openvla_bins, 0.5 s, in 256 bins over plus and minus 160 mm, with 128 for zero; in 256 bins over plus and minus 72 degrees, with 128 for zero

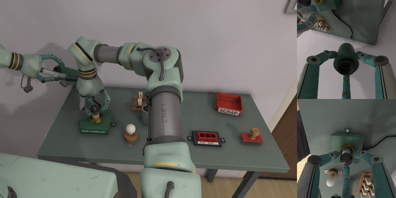R -208 34 799, -4 76 64, 48 -55 68, 43, tips 0 -30 147, 25 15 146, -25 15 147. L -357 -107 846, 63 14 76, -66 61 43, 52, tips 0 34 146, 30 -17 146, -29 -17 146. Camera 641, 4 -76 -64

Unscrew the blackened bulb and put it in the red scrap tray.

128 128 128 124 206 194 77 128 128 128 129 128 128 128 128 128 128 128 128 128 128 128 66 128 128 128 128 128 128 128 128 128
